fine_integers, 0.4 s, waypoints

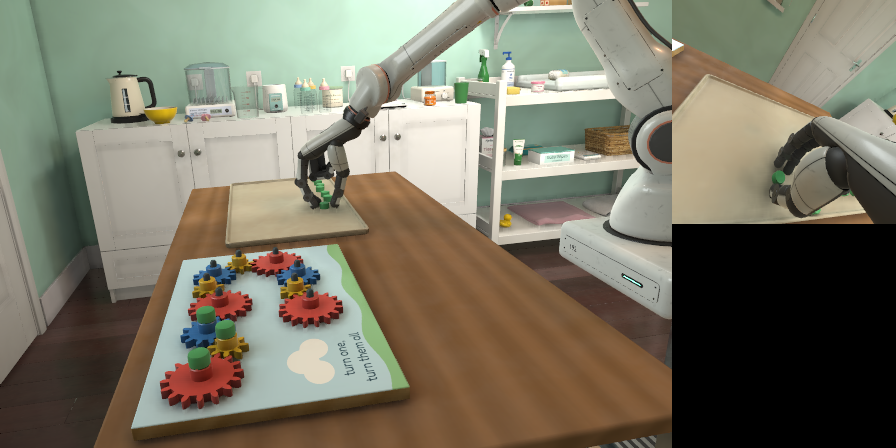R 632 -362 27, -1 0 -100, 90 -44 -1, 26, tips 21 43 177, 34 90 178, 9 89 178, -14 57 94, -31 55 84. Base. Camera 797 786 348, -15 -94 -31, -98 18 -5
63207,-36185,2735,-26555,-16649,63,2558,2105,4269,17698,3385,8997,17798,918,8916,17801,-1396,5710,9360,-3060,5534,8436,0,0,0

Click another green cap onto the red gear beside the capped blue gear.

63216,-36232,2537,-26566,-16650,52,1157,2128,4805,17706,3394,8020,17865,919,8465,17818,-1402,5709,9353,-3033,5530,8443,3,9,2
